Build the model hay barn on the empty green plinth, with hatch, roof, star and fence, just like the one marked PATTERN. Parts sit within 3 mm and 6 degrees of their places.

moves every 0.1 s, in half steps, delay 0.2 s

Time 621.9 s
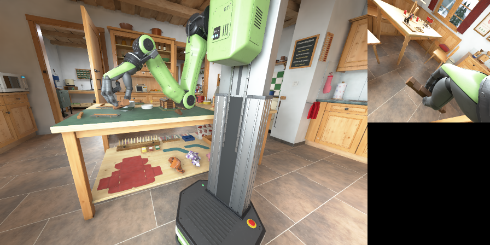C515 R446511354500600500423499436015t515531624i523561625m507561625r490543556e505512407

B563498473
R499500502t502514496i499493498m499493497 B565498472
B567498472
B570498472
B573498469
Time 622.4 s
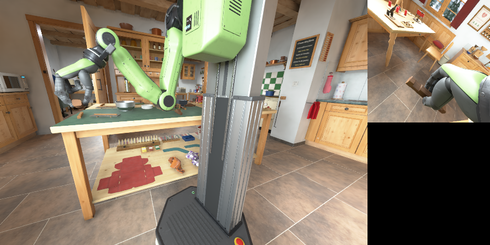C515 R413511345500600500417500444015t515531624i524561625m506561625r490543556e476512390

B574498469
B575498468
R500500500500500500500 B577498468
B578498467
B578497467
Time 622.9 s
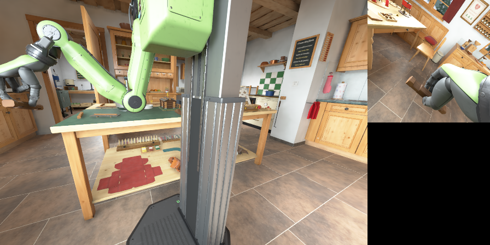C515 R377511339500600500411500454015t515531624i524561625m506561625r490543556e444512377

B578497466
B578497468
B578498469
B578497468
B578497467
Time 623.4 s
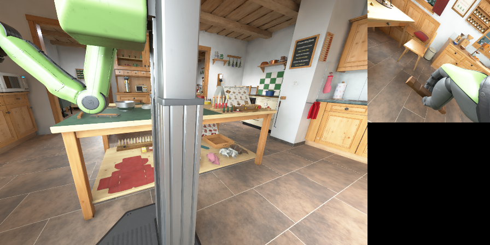C515 R338511337500600500406500466015t515531624i524561625m506561625r490543556e409512366

B577497468
B576498470
B574498470
B572498470
B570498470
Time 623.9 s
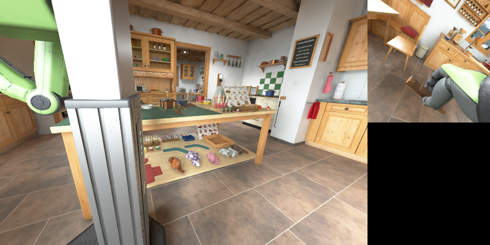C515 R303511339500600500403500476015t515531624i524561625m506561625r490543556e381512362

B568498471
B565498472
B563498474
B560498476
B557498477
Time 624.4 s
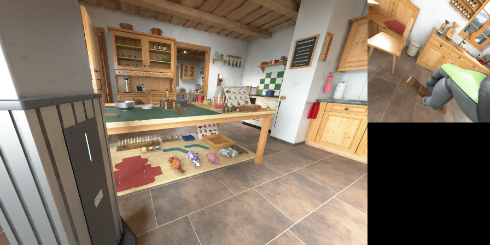C515 R267511346500600500401500487015t515531624i524561625m506561625r490543556e343512359

B554498478
B550499480
B546499482
B543499483
B539499484
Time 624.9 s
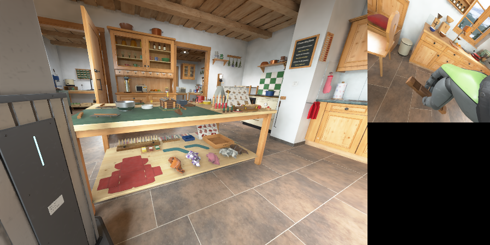C515 R244511353500600500400500495015t515531624i524561625m506561625r490543556e323512360

B535499486
B531499488
B526499491
B522499493
B517500495
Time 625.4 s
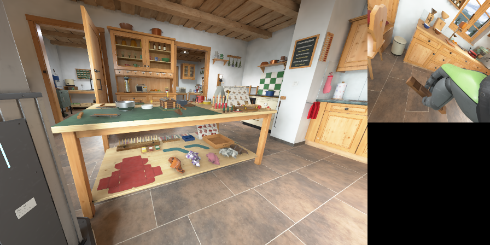C515 R226511360500600500400500501015t515531624i524561625m506561625r490543556e303512362

B513500496
B508500497
hold
hold
hold
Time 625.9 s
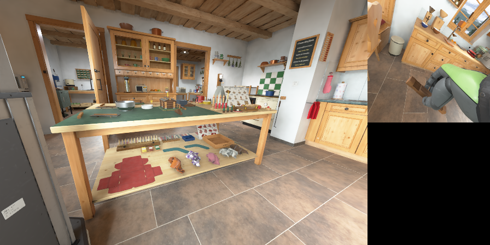C515 R220511361500600500400500502015t515531624i524561625m506561625r490543556e298512362

hold
hold
hold
hold
hold
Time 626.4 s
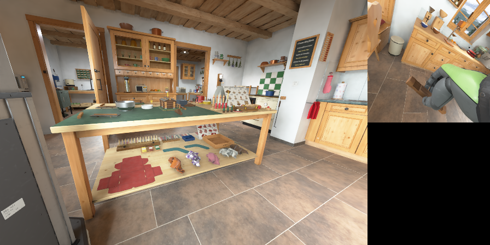C515 R221511361500600500400500502015t515531624i524561625m506561625r490543556e298512362

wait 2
B501500499
B504500497
B508500494
B512500492
B516500490
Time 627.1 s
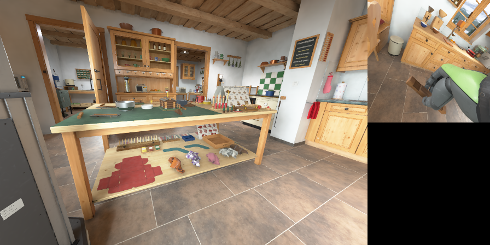C515 R220511362499600500400499503015t515531624i524561625m506561625r490543556e297512363

B520500488
B523500485
B526500482
B529500479
B533499476
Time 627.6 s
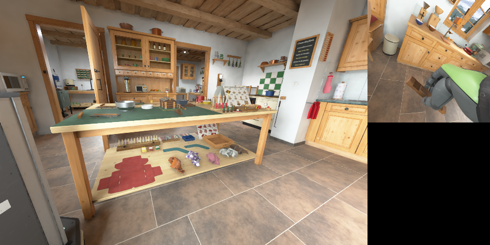C515 R213511368500600500400500508015t515531624i524561625m506561625r490543556e291512365

B537499474
R499500502 B541499472
B544499470
B546499466
B549499464
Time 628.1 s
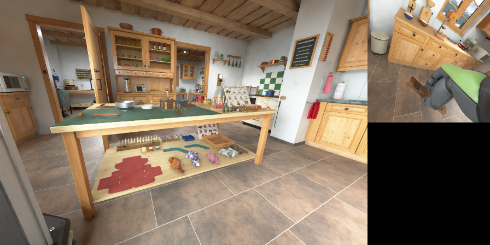C515 R199511381500600500402500517015t515531624i524561625m506561625r490543556e277512370

B552498462
B555498459
B558498458
B560498457
B562497455
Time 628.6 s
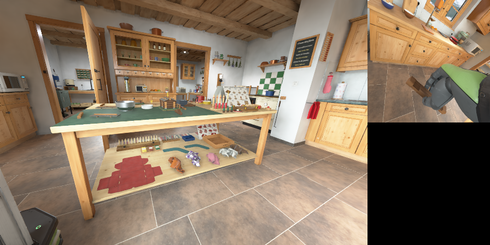C515 R180511404500600500405500532015t515531624i524561625m506561625r490543556e254512382

B565497452
B566497452
B569497451
B571496449
B572496448
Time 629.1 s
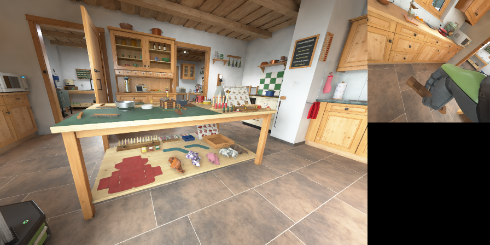C515 R163511433500600500412500548015t515531624i524561625m506561625r490543556e232512399

B574496447
B575496448
B576496446
B577496445
R502500501 B578496444
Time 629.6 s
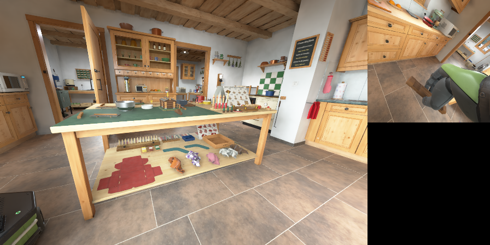C515 R150511469500600500424500564015t515531624i524561625m506561625r490543556e211512422

B578496444
B579495443
B579495443
B579495444
B579496445
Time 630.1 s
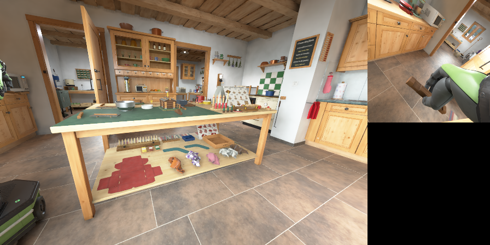C515 R145511506500600500437500578015t515531624i524561625m506561625r490543556e197512445

B580495444
Rt503513496i499492497 B579495444
B578495445
B576496447
B576496448
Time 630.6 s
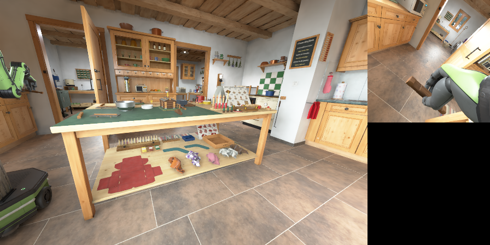C515 R147511547500600500455500589015t516531624i524561625m506561625r490543556e185512476

B575496448
B573496449
B572496450
Rt501514497i499493498 B570497452
B569497454
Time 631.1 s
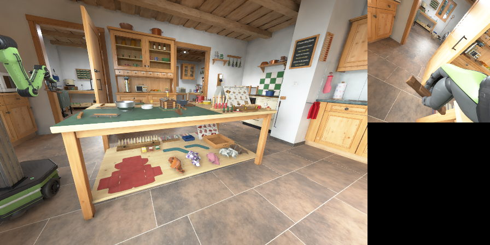C515 R157511585500600500474500597015t516531624i524561625m506561625r490543556e181512508

B567497455
B565497455
B562498457
B560498459
B557498460
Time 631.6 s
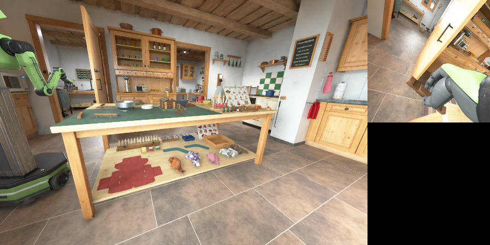C515 R172511617500600500492500600015t516531625i524561625m506561625r490543556e182512537

B555498461
Rt500514496 B552498465
B549499466
B546499468
B543499470
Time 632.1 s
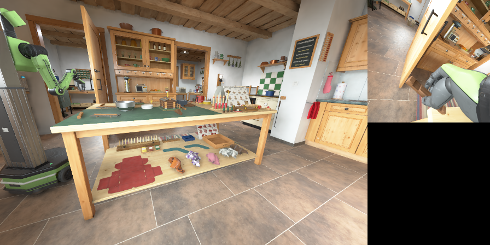C515 R190511642500600500507500600015t515531625i524561625m506561625r490543556e188512565

B540499471
B537499474
B534499477
B530499480
B527500482
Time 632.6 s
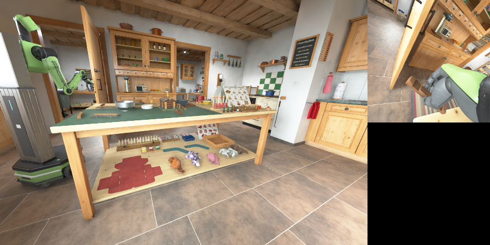C515 R203511656500600500517500599015t515531625i524561625m506561625r490543556e193512578

R498498499 B523500484
B519500486
B515500487
B512500490
B509500492
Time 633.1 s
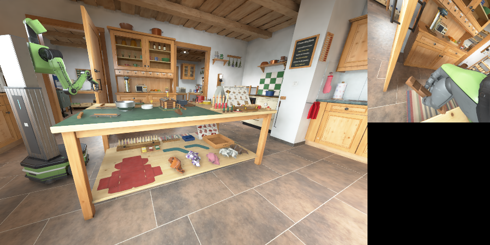C515 R211511665500600500523500597015t515531625i524561625m506561625r490543556e197512588

hold
hold
hold
R508504506498502499500 B500500500
R519514515496504498500
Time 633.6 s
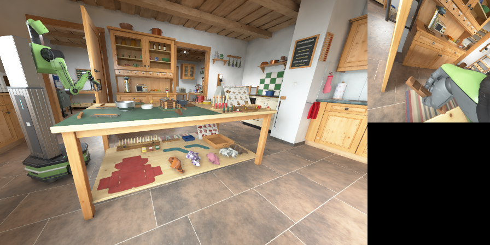C515 R214511667500600500524500597015t515531625i524561625m506561625r490543556e198512591

R539524526495508496500
R557530530494512495500
R577532533492518494500
R591534532491520491500
R598534531491522491500
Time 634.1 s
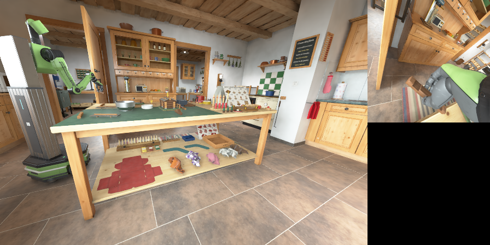C515 R225517673503600495533504594015t515531625i524561625m506561625r490543556e208510594

R603532524493522492500
R606526517493524490500
R609522512495524491500
R609518505495524491500
R609516501495524491500t500514495m500495498
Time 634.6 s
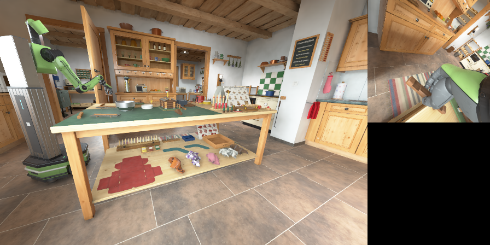C515 R252525679508599486552508585015t515531625i524561625m506561625r490543556e224504598

R610510495497524492500
R611506488497526492500
R610502484499526493500
R608500478500524491500
R606496473500524491500
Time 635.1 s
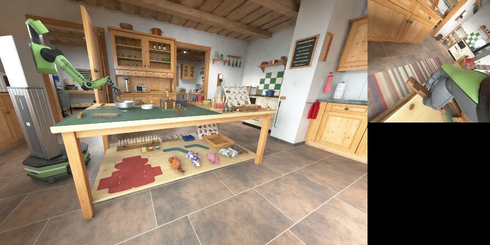C515 R281527677510598480570507571015t514531624i524561625m506562625r490543556e238496601

R606494469499526493500
R604490463501526494500
R602488458501526492500t502514496m499493498
R600488453501526492500
R594492452502524495500
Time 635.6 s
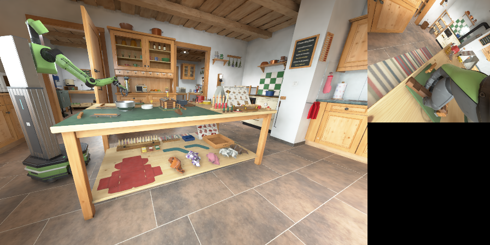C515 R305526670511597478584503555015t514531624i524561625m506562625r490543556e247489601

R573508458503520497500
R551526468503514499500
R526532481503508499500
R508528493502502501500
R499516497
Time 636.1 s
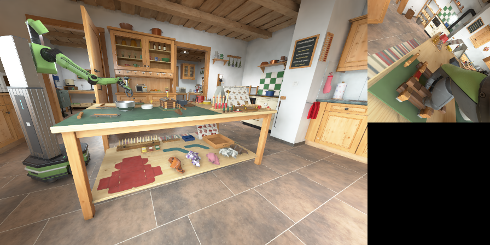C515 R325529660509597478592500538015t515531624i524561625m506561626r490543556e255481600

hold
hold
hold
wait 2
R498508499
R498516499501502503500
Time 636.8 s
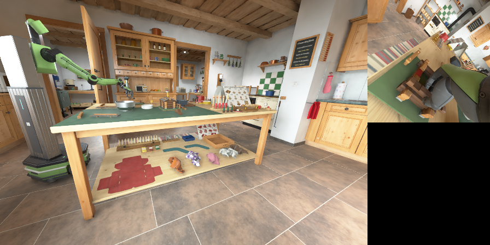C515 R325531660509597479592500539015t515531624i524561625m506561626r490543556e254482600

R497518501
R499512502
R500508500
R501508498500500500500
hold
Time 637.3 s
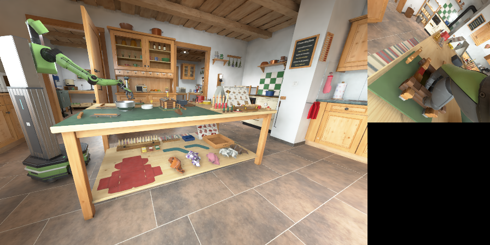C515 R325535660508597479592501538015t515531624i524561625m506561626r490543556e254482601

hold
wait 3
Rt501507498i499496499m500497498
Rt500499500i500499500m500499500
Rt500499500i500502500m500502500
Rt500498500i500503500m500503500
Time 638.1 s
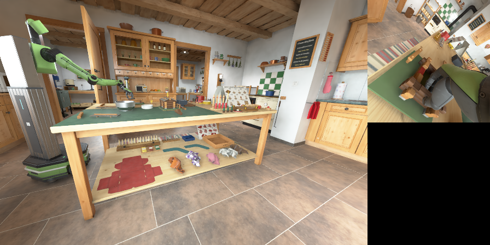C515 R325535660508598479592501538016t515531624i524561625m506561625r490543556e254482601

Rt500497500i500504500m500504500
Rt500494500i500507500m500508500r500499503
Rt500495500m500506500r500499505
Rt500497500r500499505
Rr500499506
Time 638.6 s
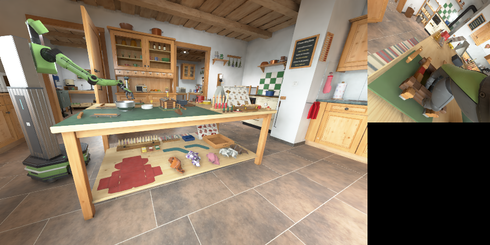C515 R325536659508597479592501538025t515526624i524566625m506566625r490542556e254482601

Rr500499505
R500494500m501500500r500499504
R500482500498500499500
R500466500r500500501
R499452502496500498500
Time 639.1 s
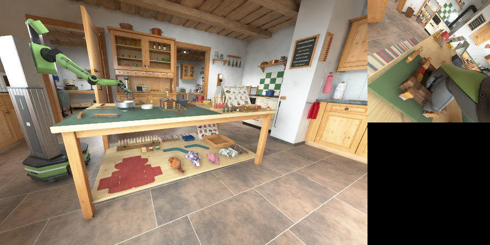C515 R325535659508597479593501538032t515523624i524570625m506570625r490540565e254482601

R500450500496500498500
R500456500496500498500
R500472500
hold
R498498499
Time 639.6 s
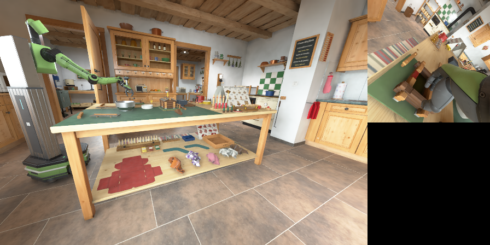C515 R325525659509597476593501538032t515523624i524570625m507570625r490540566e255480601

hold
hold
R496494509500496500500t500492500i500509500m500509500
R491486520500494500500t500491500
R483474538501490503500
R477464551500486504500
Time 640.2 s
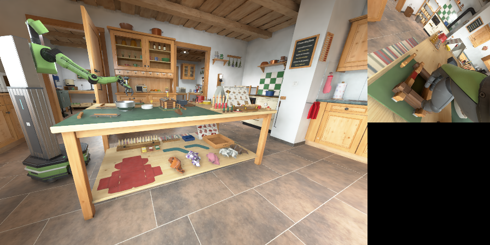C515 R325523660509597476592501539035t515522624i524572625m507572625r490540566e256480601

R469452565500480504500i500501500
R465442572501476503500
R462434575504476502500
R462430571502476501500
R460428570502474501500
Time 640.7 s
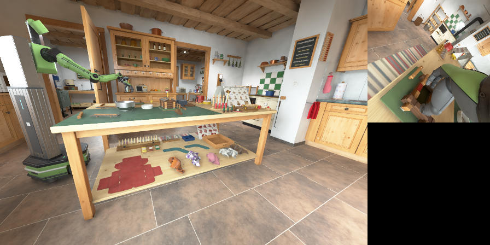C515 R318511676510597478584503554050t514514624i524579625m507579625r490540566e253475613

R461426568502474501500
R461426563503474499500
R463424558501474498500
R464430550502478496500
R470440542503482497500
